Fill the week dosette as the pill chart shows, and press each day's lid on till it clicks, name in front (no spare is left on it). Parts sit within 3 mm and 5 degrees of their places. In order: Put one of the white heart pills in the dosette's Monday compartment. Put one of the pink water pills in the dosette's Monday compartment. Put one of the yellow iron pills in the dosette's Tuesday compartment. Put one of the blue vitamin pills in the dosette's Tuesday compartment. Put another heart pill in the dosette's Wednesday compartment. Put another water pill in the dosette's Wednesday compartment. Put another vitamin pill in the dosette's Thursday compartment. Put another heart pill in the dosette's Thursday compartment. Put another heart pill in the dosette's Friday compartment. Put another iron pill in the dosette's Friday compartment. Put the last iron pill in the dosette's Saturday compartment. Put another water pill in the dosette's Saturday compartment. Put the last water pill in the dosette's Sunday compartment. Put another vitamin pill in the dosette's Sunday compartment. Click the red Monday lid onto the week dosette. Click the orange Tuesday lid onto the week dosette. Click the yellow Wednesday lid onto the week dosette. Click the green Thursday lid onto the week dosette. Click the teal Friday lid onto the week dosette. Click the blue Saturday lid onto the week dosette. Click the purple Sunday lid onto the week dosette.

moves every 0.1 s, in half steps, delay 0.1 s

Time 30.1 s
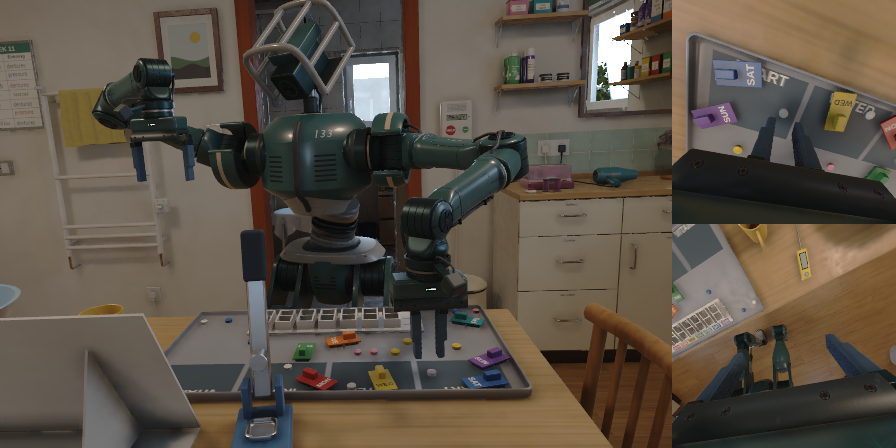C511 R405522511500600500404500530110e358480567 L530590426499600500400499504024e577518483

L501516496
L500506500500502500500
hold
hold
L500508500
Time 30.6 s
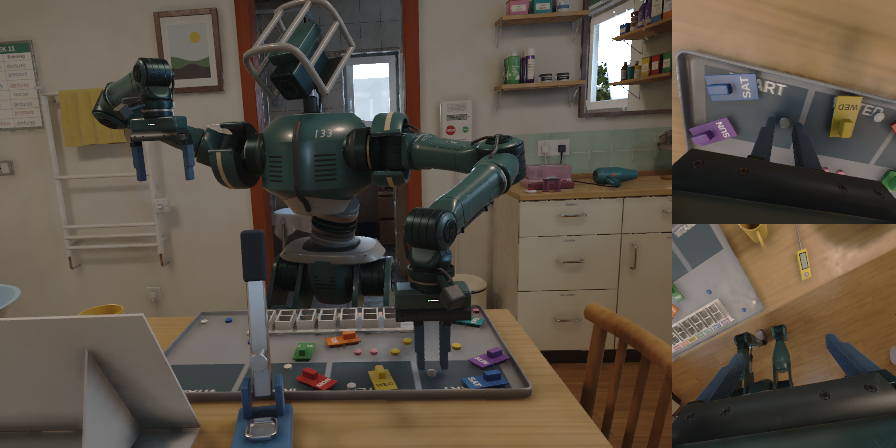C511 R405521511500600500404500530110e358480567 L530592426499600500400499507024e576519483

L500516500500500500497
L500514500
L500508500500500500497
hold
hold
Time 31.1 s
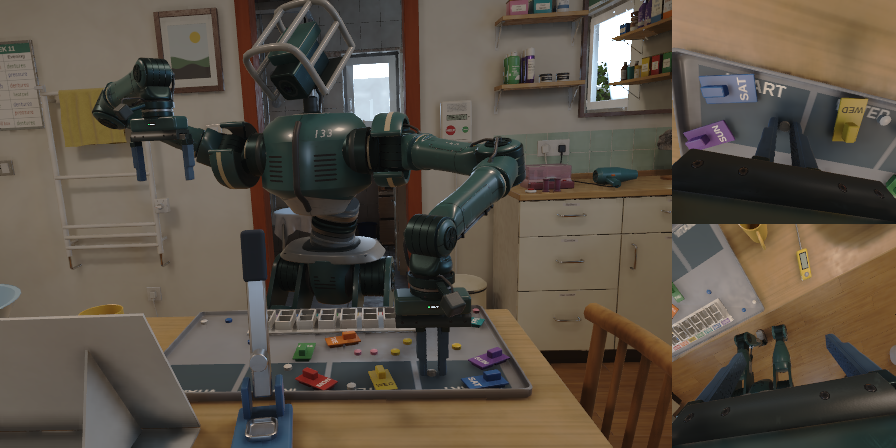C511 R405521511500600500404500530110e358480567 L530595426499600500400499507018e575520483

L500500500500500500497
hold
L500500500500500500497
hold
L500500500500500500497
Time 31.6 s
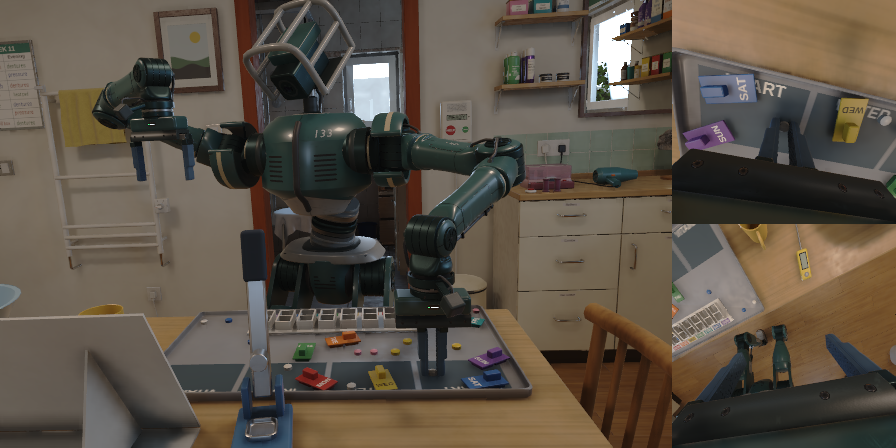C511 R405521511500600500404500530110e358480567 L530595426499600500400499507013e575520483

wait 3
L494480508
L487458520
L473450544
L457456567
L447466582
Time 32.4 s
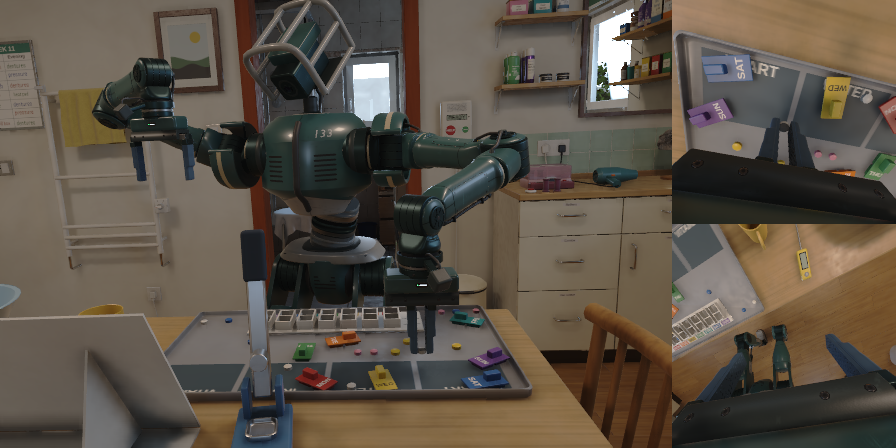C511 R405521511500600500404500530110e358480567 L524586435500600500400500508013e579516485

L442476589
L442486593
L440494592
L440502592
L440512592e478500485
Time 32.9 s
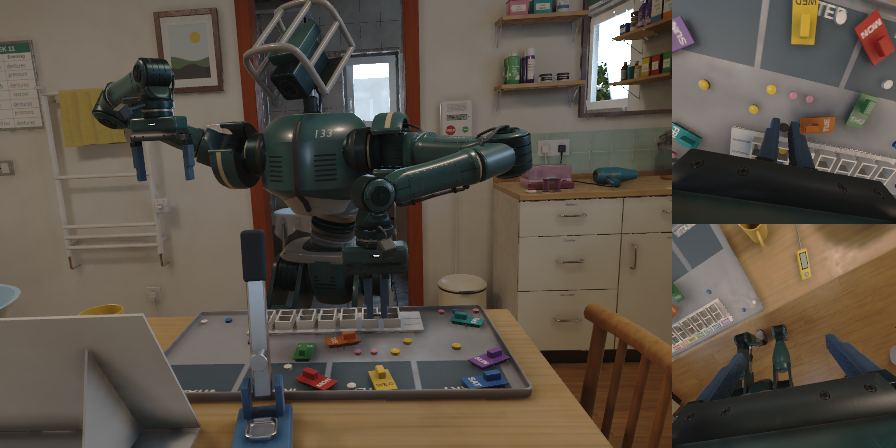C511 R405521511500600500404500530110e358480567 L510582457500600500400500507013e580515485

L449520579
L460524562
L476526539
L488522518
L497514508
